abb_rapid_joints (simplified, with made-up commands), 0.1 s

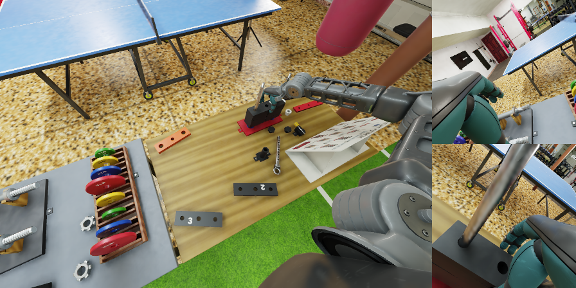R joints 94 100 -115 95 71 -34 26, 436 -646 143, -1 0 -100, 94 -33 -1, 63, tips 15 8 124, 24 85 126, 6 85 126, -10 40 65. L joints -9 76 18 137 45 -61 48, 499 341 366, 39 -1 -92, -92 0 -39, 96, tips 15 12 123, 21 -106 124, 4 -106 125, -13 -107 122. Torso joints 372. Base. Head -45 60. Camera 207 -47 759, 35 -35 -87, -71 -71 0
T_ROB_R: MoveAbsJ [93.8,100.0,-115.5,95.3,71.2,-34.2,25.7], v10, fine, tool0;
T_ROB_R: g_MoveTo 62.5;
T_ROB_R: Set_thumb [14.9,7.7,124.2];
T_ROB_R: Set_index [23.5,85.2,125.8];
T_ROB_R: Set_middle [6.2,85.2,125.8];
T_ROB_R: Set_ring [-9.9,40.1,65.3];
T_ROB_L: MoveAbsJ [-9.3,76.0,18.0,136.7,44.8,-61.5,48.1], v10, fine, tool0;
T_ROB_L: g_MoveTo 96.0;
T_ROB_L: Set_thumb [15.1,12.0,123.1];
T_ROB_L: Set_index [21.1,-105.7,124.2];
T_ROB_L: Set_middle [4.0,-106.2,125.3];
T_ROB_L: Set_ring [-12.5,-106.9,121.5];
Set_torso [371.6];
Set_base [0.0,0.0,0.0];
Set_head [-45.1,60.0];

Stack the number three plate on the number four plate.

T_ROB_R: MoveAbsJ [94.0,100.4,-114.8,95.6,71.4,-35.1,25.3], v30, fine, tool0;
T_ROB_R: g_MoveTo 67.7;
T_ROB_R: Set_thumb [14.9,3.7,124.2];
T_ROB_R: Set_index [23.5,90.2,124.8];
T_ROB_R: Set_middle [6.2,90.2,124.8];
T_ROB_R: Set_ring [-9.9,40.2,65.4];
Set_head [-45.2,60.1];
